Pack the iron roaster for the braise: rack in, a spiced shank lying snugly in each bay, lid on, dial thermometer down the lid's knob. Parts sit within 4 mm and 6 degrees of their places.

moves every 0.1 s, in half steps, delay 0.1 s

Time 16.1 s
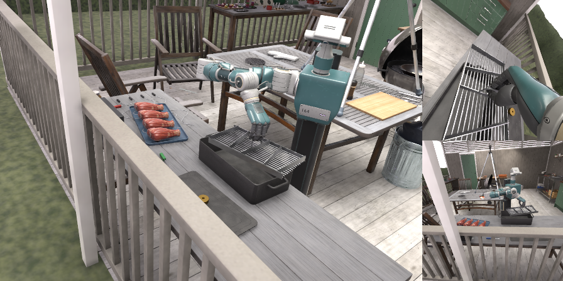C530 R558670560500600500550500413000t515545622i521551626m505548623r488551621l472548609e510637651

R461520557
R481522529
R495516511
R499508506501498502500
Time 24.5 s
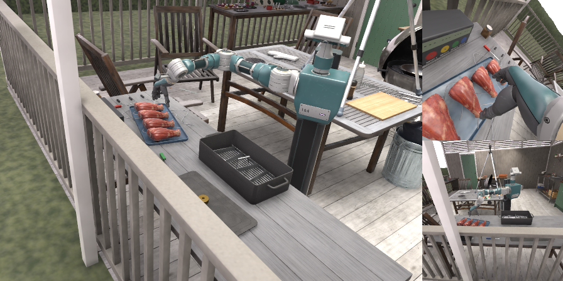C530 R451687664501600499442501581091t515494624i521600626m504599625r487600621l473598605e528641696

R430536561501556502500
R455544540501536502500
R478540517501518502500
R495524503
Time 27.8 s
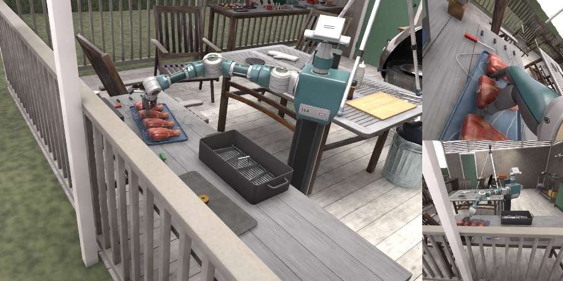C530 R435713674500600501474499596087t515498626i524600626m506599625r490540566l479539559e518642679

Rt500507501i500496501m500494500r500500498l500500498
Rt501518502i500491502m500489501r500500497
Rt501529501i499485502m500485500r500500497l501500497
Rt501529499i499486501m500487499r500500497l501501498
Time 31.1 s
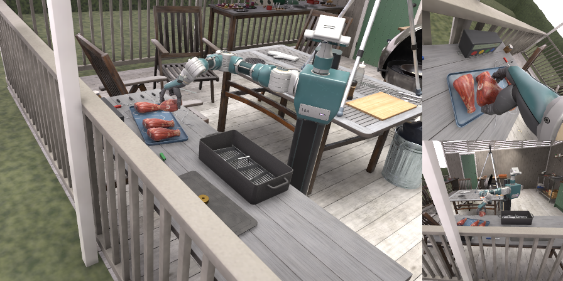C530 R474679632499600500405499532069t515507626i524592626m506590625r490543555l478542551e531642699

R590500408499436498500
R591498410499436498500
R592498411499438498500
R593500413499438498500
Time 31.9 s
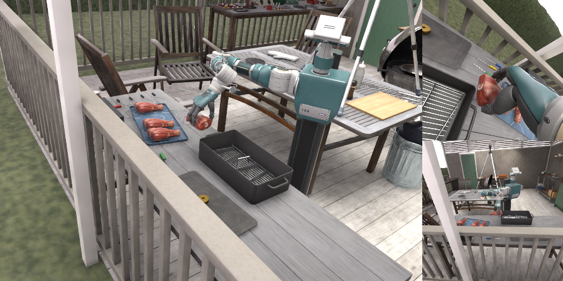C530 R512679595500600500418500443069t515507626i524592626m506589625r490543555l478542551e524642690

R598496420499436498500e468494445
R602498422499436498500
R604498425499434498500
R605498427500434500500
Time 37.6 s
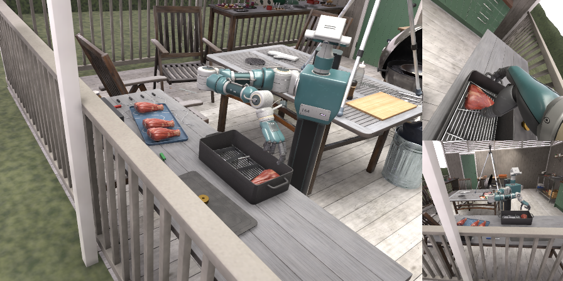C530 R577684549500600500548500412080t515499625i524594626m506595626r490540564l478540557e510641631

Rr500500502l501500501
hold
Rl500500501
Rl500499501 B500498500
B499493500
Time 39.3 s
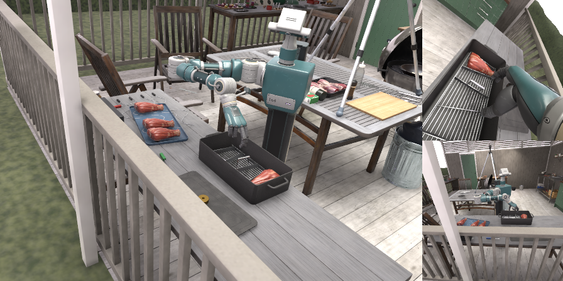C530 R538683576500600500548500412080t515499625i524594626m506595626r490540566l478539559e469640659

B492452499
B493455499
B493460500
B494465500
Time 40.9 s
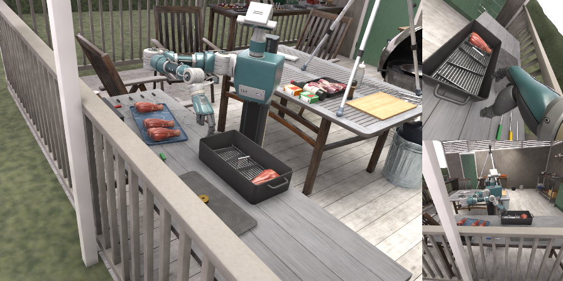C530 R508683596500600500549500413088t514495625i524598626m506598626r490540566l478539559e444641682

R413506554500492500500
R403506560500490500500
R402506561501490502500
R399506561499490503500
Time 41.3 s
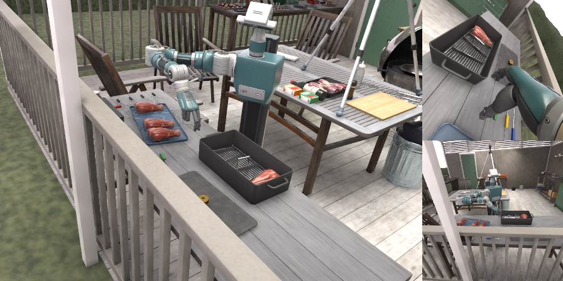C530 R489685608501600500554499416091t514493625i524599626m506600626r490540566l478539559e445642704

R399506561499490503500
R400506563501490502500
R403512560501490502500
R411528555500490500500
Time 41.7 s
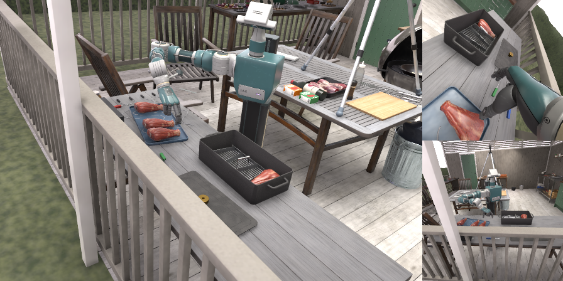C530 R468686620500600500559500420091t515493625i524599626m506600626r490540566l478539559e450641720

R423540547500490500500
R451546531501494502500
R478542515
R496526505
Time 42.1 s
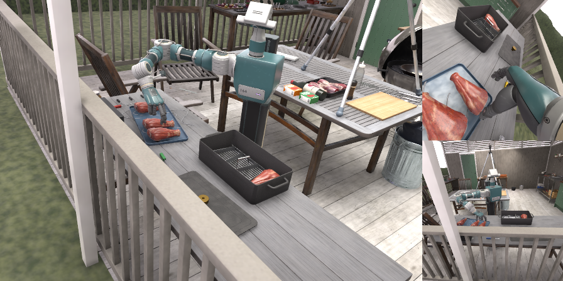C530 R454695629501600500564499423091t515493625i524599626m506600626r490540566l478539559e451641724

hold
hold
hold
hold
hold
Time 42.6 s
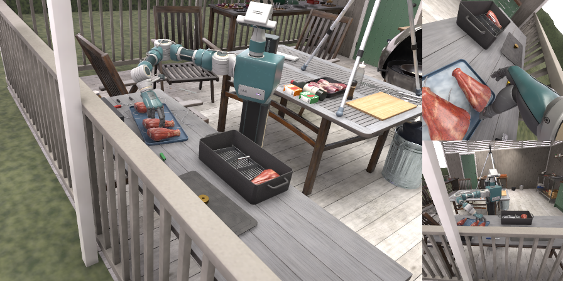C530 R453697629500600500564500423091t515493625i524599626m506600626r490540566l478539559e452641724

R503496498
hold
R504498499
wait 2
R504522499500498500500
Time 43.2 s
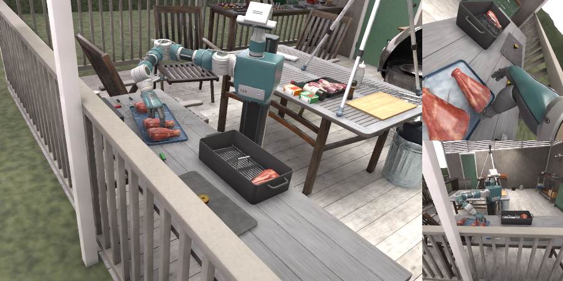C530 R453697629500600500564500423091t515493625i524599626m506600626r490540566l478539559e451641724

R506544498
R504558499
R503560501
R503552501
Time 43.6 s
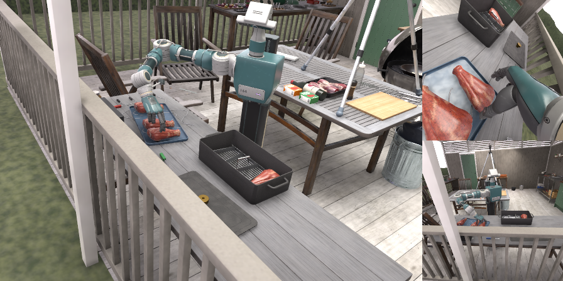C530 R454706628500600500564500423091t515493625i524599626m506600626r490540566l478539559e451642722

R503538501
R503518501
hold
hold
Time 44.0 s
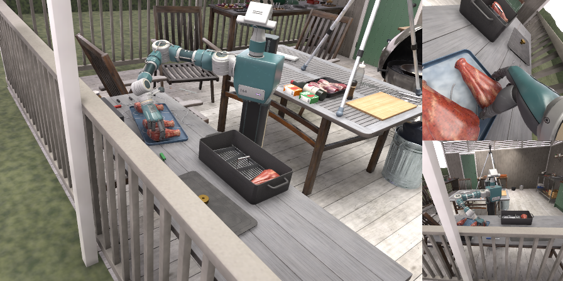C530 R454713628500600500564500423091t515493625i524599626m506600626r490540566l478539559e450643721

Rt500501500i500499500m500498500
R503500501t500507500i500493500m500492500
Rt500510500i500490500m500489500
Rt500510500i500490500m500489500
Rt500498500i500502500m500497500
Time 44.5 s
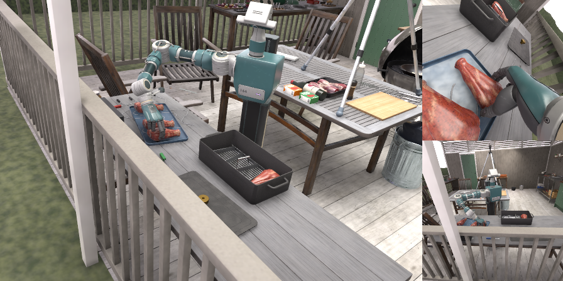C530 R454713628500600500564500423078t515499625i524592626m506592626r490540566l478539559e450643721

Rt501512501i499497500m500496499r500500499l500500499
Rt501527501i499491501m500490499r500500497l501500497
Rt502538498i499484500m500485498
Rt501534498m500484498r500500497l501501497
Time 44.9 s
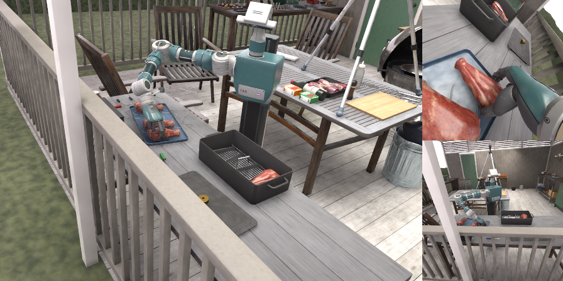C530 R454713628500600500564500423074t515502625i523592626m506591625r490540564l479539557e450643721

Rt502533497i499483500m500482498r500500497
Rm499482497l500500498
Rr500500497l500500498
Rl500501498
Ri499483500r500501497l500501498
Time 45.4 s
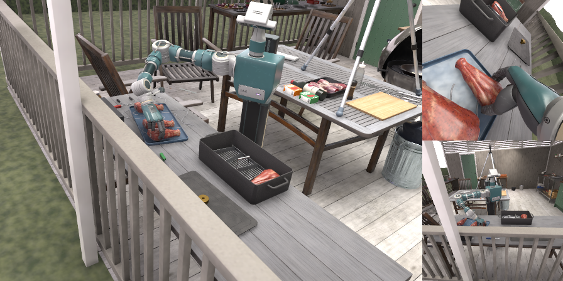C530 R454713628500600500564500423071t515504626i523591626m506590625r490540559l479540553e450643721

hold
R502500503
Rt501531497r499501499l500501499
hold
hold
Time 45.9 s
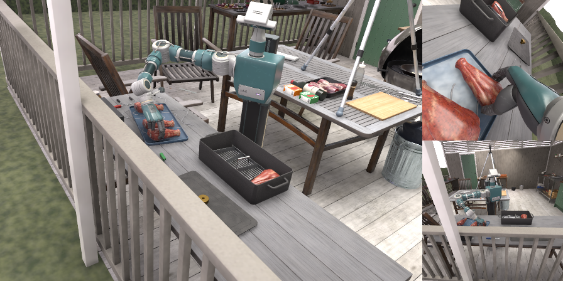C530 R454713628500600500564500423071t515504626i523591626m506590625r490542557l478541552e450642721

R501474502m500483498r500501499
R501446502
R503412501
R509388496
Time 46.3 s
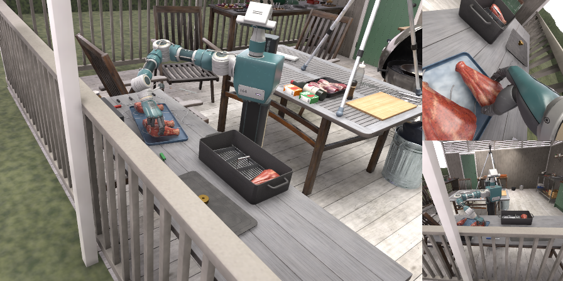C530 R454703629500600500564500423071t515504626i523590626m506590625r490542556l478542551e451641723

R520380487500498500500
R537390473
R560418453500496500500
R581448438
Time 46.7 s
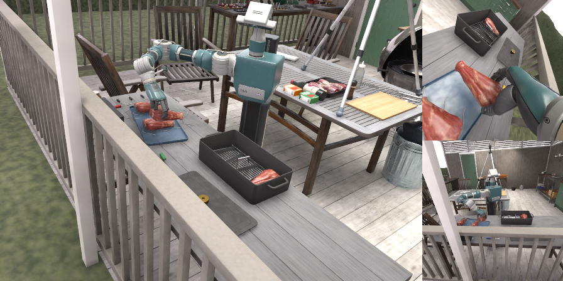C530 R460682623499600500565500424071t515504625i523590626m506590625r490542556l478542551e449641719

R593476427501496497500
R600490426501494497500
R600498426500494500500
R598498427500494500500
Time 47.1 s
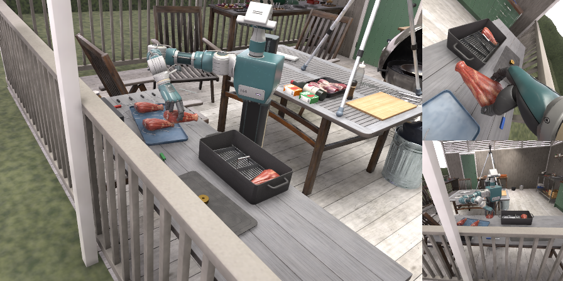C530 R480679607499600501568501427071t514504625i523590626m506590625r490542556l478542551e444644701

R598496427499496498500
R600496426499496498500
R601498427499494498500
R599498429
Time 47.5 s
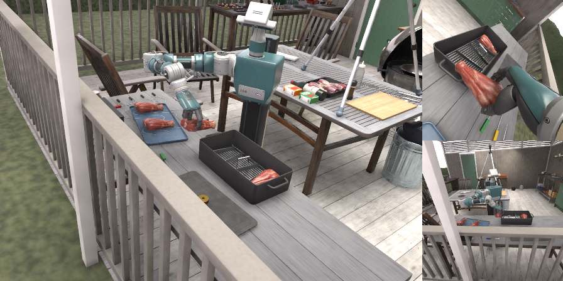C530 R500679592500600500571501430071t514504625i523590626m506590625r490542556l478542551e444646677

R598496427498496501500
R598496427498494501500
R599496429499494498500
R597498430499494498500
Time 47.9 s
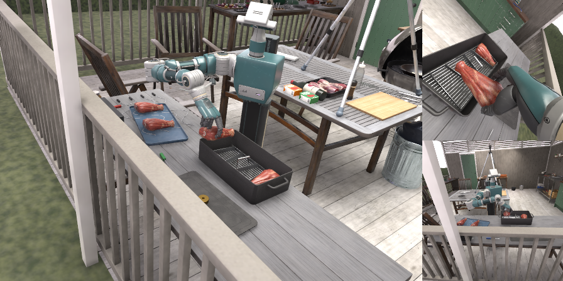C530 R520679576499600500574501432071t514504625i523590626m506590625r490542556l478542551e451647652

R597498430
R596498428499496498500
R594502432499496498500t501532497i500485500r500501499l500500499
R586510437500496500500
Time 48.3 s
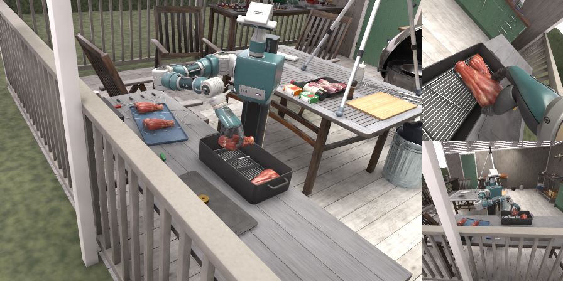C530 R540680560500600500576500435071t514504625i523590626m506590625r490543556l478542551e465648632

R560518457500496500500
R533520478
R513514491
R508506497497500499500
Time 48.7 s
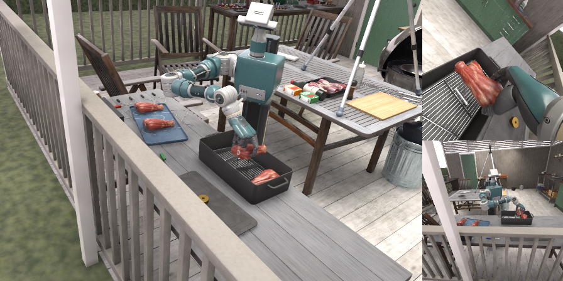C530 R548684553500600500577501436071t514504625i524590626m506590625r490543555l478542550e472649624

R504502499
hold
hold
hold
R500514500
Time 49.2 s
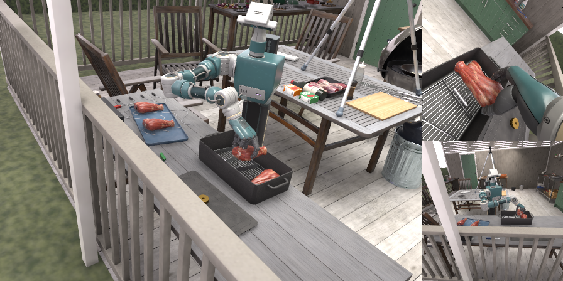C530 R548684553499600499577500436071t514504625i524590626m506590625r490543555l478542550e472650624

R498532501
R498552501502502499500
R501562502
R503568501
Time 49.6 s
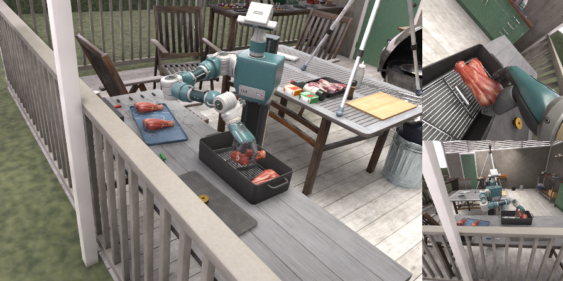C530 R548692553500600500576500436071t514504625i524590626m506590625r490543555l478542550e472656625

R503564501
R504552502
R502536503t503532497i499485500
R501526502
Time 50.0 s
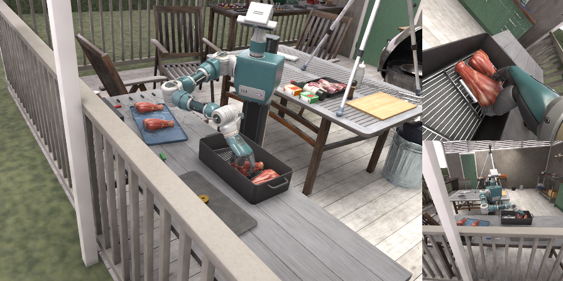C530 R548705553500600500576500436071t514504625i524590626m506590625r490543555l478542550e473662627

R501520502e501506502
R504512502e502502499
R503504501e502502499
R503500501e502502499
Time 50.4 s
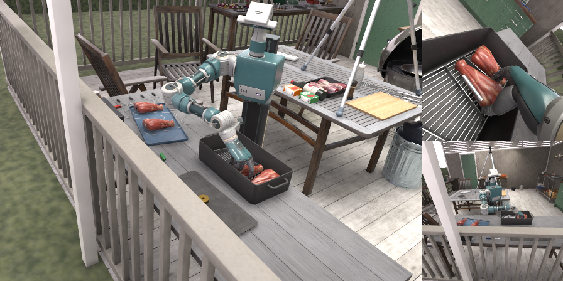C530 R548709553500600500576500436071t515504626i524590626m506590625r490543555l478542550e473663627

Re502500499
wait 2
R504500502t502524499i499488500m500487499
Rt500508500i500496500m500496500
Rt500499500i500501500m500501500
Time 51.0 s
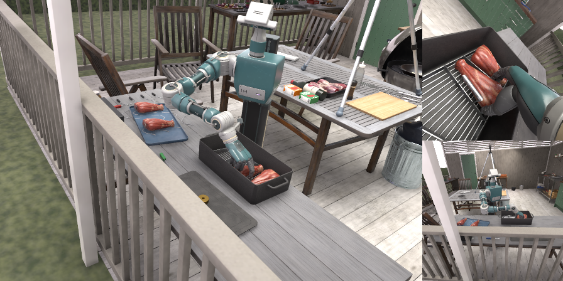C530 R548710553500600500576500436071t515504625i524590626m506590626r490543555l478542550e473663627

R501498502t500499500i500501500m500501500
R501494502i500501500
R501472502
R501446502
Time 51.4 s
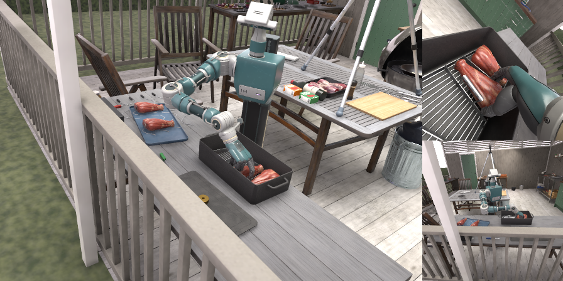C530 R548709553500600500576500436076t515501625i524592626m506592626r490543555l478542550e473662627

R494414506500504500500m500501500r500499501l500500501
R483398514500512500500t500496500i500504500m500506500r500498504l500499503
R456404532500530500500t500493500i500507500m500508500r500497505l501497504e459442528
R430428550501548502500r500499506l501499504
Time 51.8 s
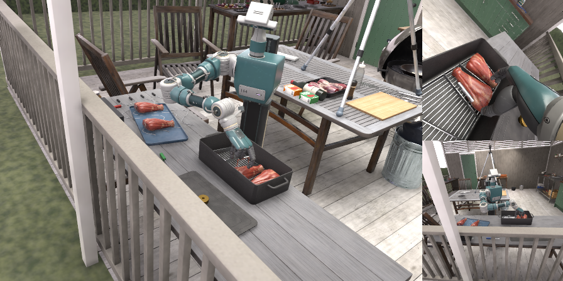C530 R545691555501600500572499431081t515499625i524595626m506595626r490541558l478541552e467652629

R410458563501560502500t500497499l501500502
R404484569503566501500t500499499i500501499r500500502l500500502
R402498573503570501500r500500502
R403500575501570502500t500499500r500500502l500500502
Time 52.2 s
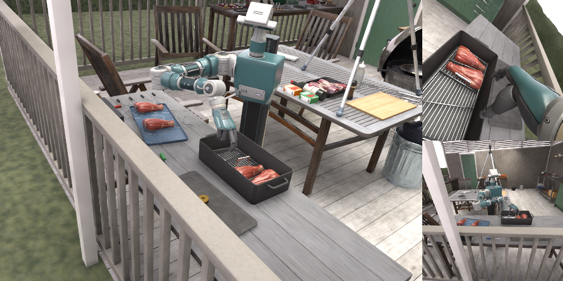C530 R526683569500600500535500406089t515495625i524599626m506599626r490541563l478540556e454648647

R404500576501570502500t500499500i500501500r500500502
R406502578503568501500r500500502l501500502e465488588
R407502580503568501500
R409500583501568502500
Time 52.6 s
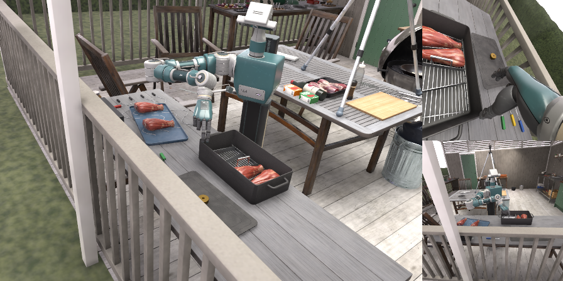C530 R505683585501600500485500401091t515494624i524600625m506599626r490541565l479539558e446646666

R410500585501568502500l500500501
R412502588504566502500
R413502590504566502500
R416500590503566501500e497486592
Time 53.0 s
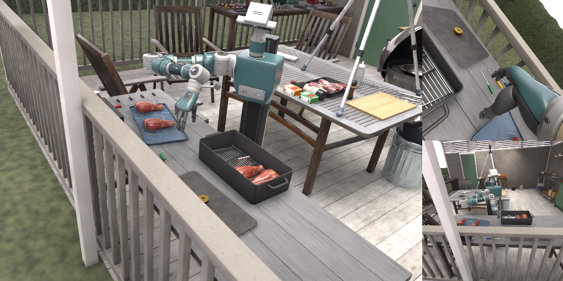C530 R486683603500600499440500420091t515494624i524600625m506599626r490541566l479539559e443645685

R418500594503566501500
R421500597503564501500
R424502599503564501500
R427502602503564501500
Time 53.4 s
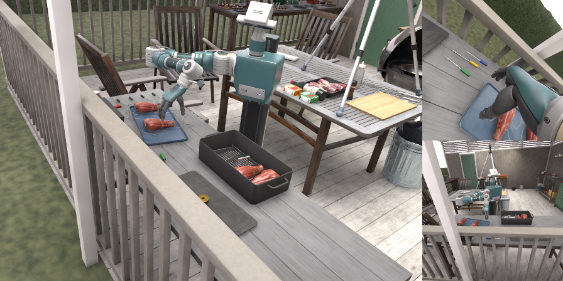C530 R469683623500600499410500456091t515494624i524600625m506599626r490541566l479539559e445643705

R429500603503562501500
R433498605503560501500
R437500607503558501500e539488594
R441500610501556502500e546492594
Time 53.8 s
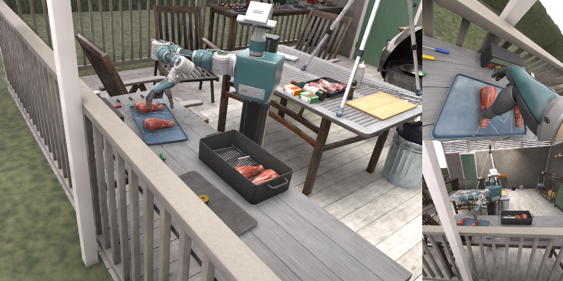C530 R454683645501600500400501500091t515494624i524600625m506599626r490541566l479539559e452640725

R442498611501556502500
R442498611501558502500
R444500610502556499500e557470575
R444500610502556499500e557448560
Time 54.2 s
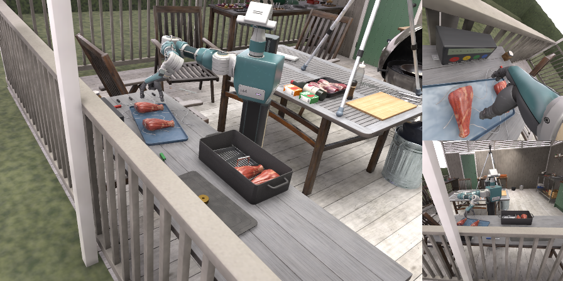C530 R441684668500600499409500541091t515494624i524600625m506599626r490541566l479539559e463637742

R444500610501556502500e558428550
R443508606501554502500e549438537
R450532594501548502500e532466522
R459556576501540502500e514488510
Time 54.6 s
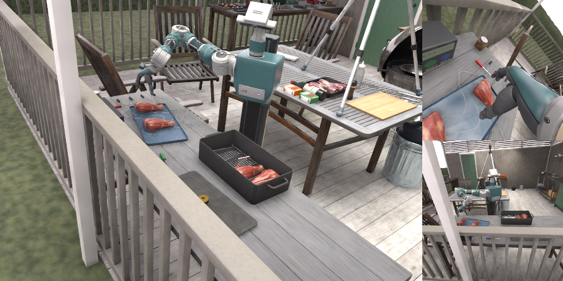C530 R429685691501600500432501573091t515494624i524600625m506599626r490541566l479539559e473625751

R477560544501524502500
R491550518501510502500
R499528503
hold
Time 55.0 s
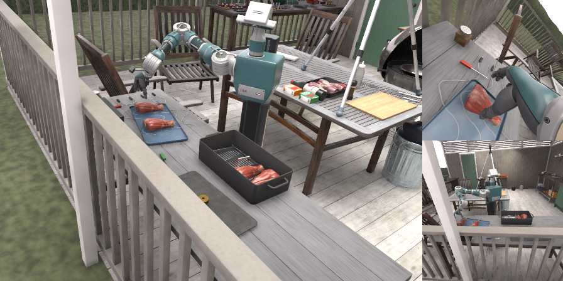C530 R425697700500600500444500583091t515494624i524600625m506599626r490541566l479539559e473625750

R503500498
hold
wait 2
R502498496
hold
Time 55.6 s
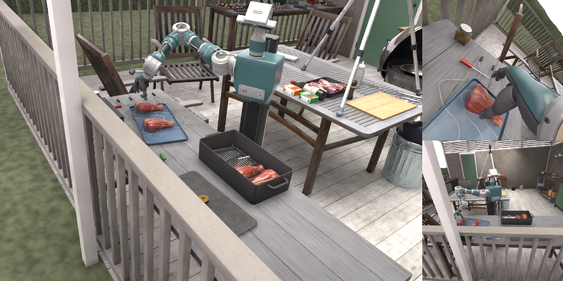C530 R425697699500600500444500583091t515494624i524600625m506599626r490541566l479539559e473625750

R501498497
hold
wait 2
R503520493
R504542488
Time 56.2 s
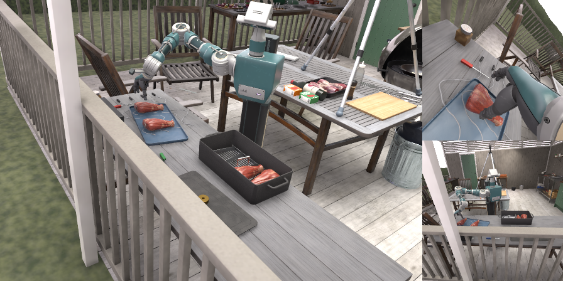C530 R425697699500600500444500583091t515494624i524600625m506599626r490541566l479539559e472625749

R503558491502498499500
R502560496
R502550499
R502536499
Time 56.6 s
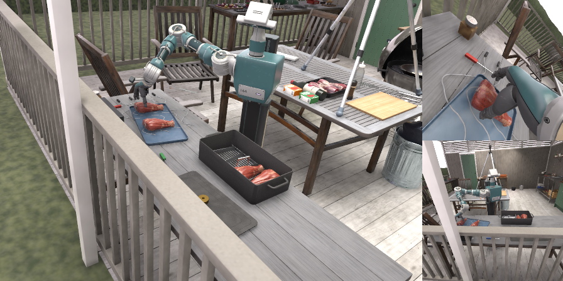C530 R425709698501600500443500582091t515494624i524600625m506599626r490541566l479539559e468627745

R503520501
hold
hold
Rt500503500i500497500m500498500
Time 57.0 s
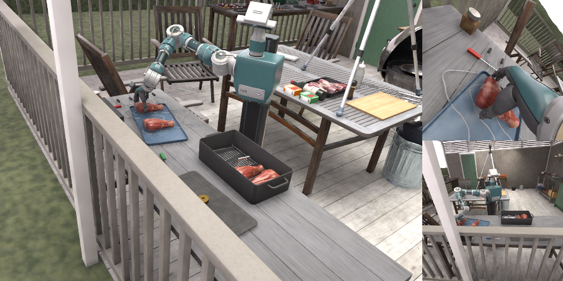C530 R425713698501600500443500582091t515494624i524600625m506599626r490541566l479539559e467627745

Rt500508500i500491500m500492500
Rt500511500i500488500m500489500
Rt500511500i500501500m500489500
Rt500501500i499499500m500501499
Rt501513501i499491501m500497499r500500499l500500499
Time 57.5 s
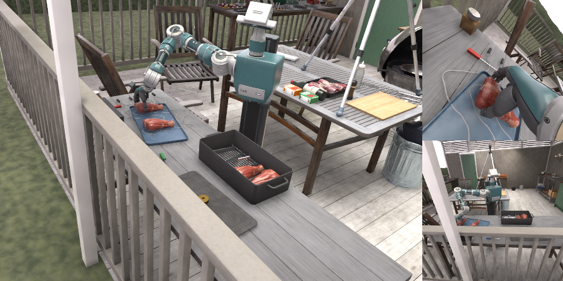C530 R425713698501600500443500582077t515501624i524595625m506590626r490541566l479539559e467627745

Rt501527500i499484501m500489499r500500497l500500497
Rt501537496i499481500m500484498l501500497
Rt501536496i499481500r500500497
Rt502536495i499479499m500485497r500500497l501501498
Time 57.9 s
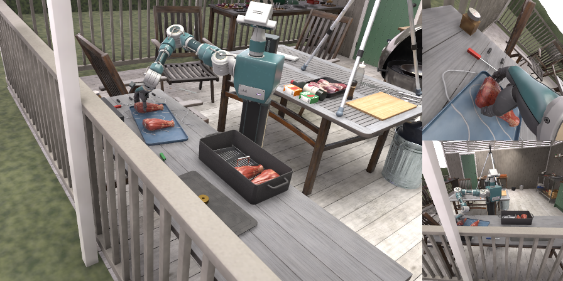C530 R425713698501600500443500582071t515504625i524593625m506588625r490541563l479539556e467627745

Rl500500498
Rm499485498r500500497l500500498
Rl500500498
R502494499r500501497l500501498
R502472499
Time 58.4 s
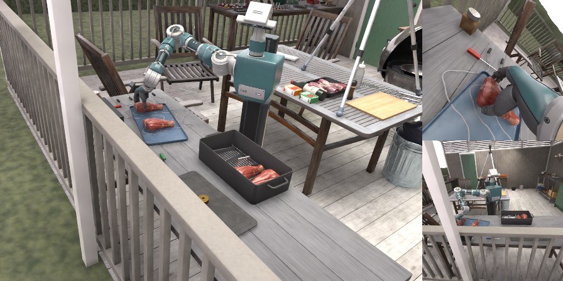C530 R425713698501600500443500582070t514505625i524592625m506588625r490541559l479540553e467627745

R502444499
R504412499r499501498l500501498e526492524
R505388497e528494527
R511380481500492500500
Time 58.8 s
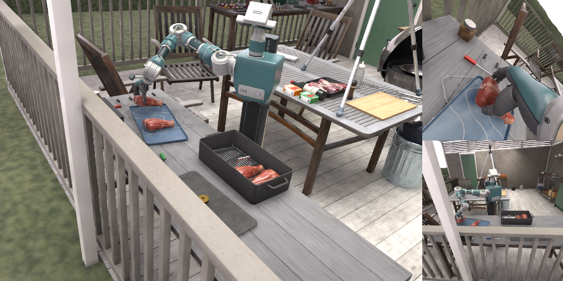C530 R425697697500600500443500582070t515505625i525592625m506587625r490542556l478541551e472625749

R520390458500480500500e507476500
R533420427500466500500e491462480
R542450402499456498500e475466464
R549478387499450498500e460494455
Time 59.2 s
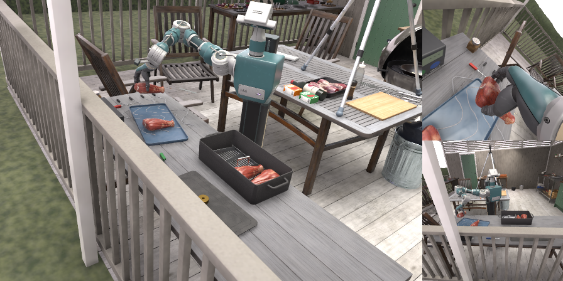C530 R431679684500600500426500568070t515505625i525592625m506587625r490542556l478542551e470620746

R551494386499446498500e450526451
R554500387499444498500
R557500387500444500500
R561500389500444500500
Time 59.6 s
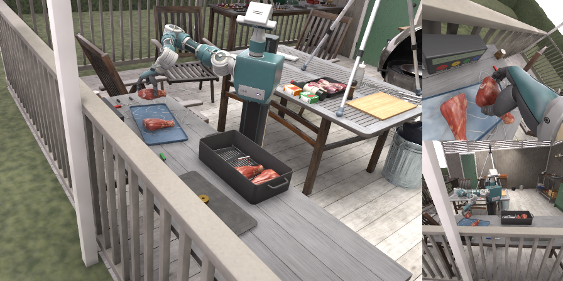C530 R441679660500600500406500533070t515505625i525592625m506587625r490542556l478542551e458628734

R562498391499444498500
R563498393499442498500
R567498395499442498500
R571498397499440498500e474564404
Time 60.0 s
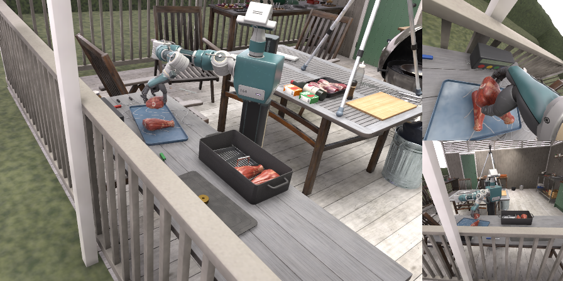C530 R454679637500600500400500491070t515505625i525592625m506587625r490542556l478542551e447645714

R573498398498438501500e482550406
R576498401498438501500
R581498405499436498500
R584496410499434498500
